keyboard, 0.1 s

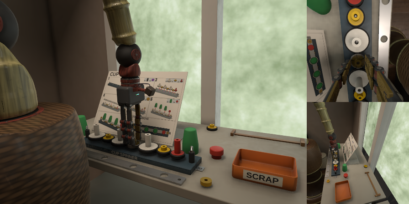R -79 275 725, 0 100 0, -54 0 -84, 40. Camera 338, -1 21 98, 100 4 0

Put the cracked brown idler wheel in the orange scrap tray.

> x28
